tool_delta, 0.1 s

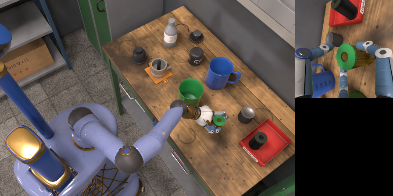R 331 1175 549, 82 58 5, -57 82 -4, 58, tips 0 -34 146, 33 19 147, -34 19 148. Base. Camera 2178, 0 87 49, 100 0 0

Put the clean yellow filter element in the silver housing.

R498458468500500500485t500500500i494499499m508499499 B500500500
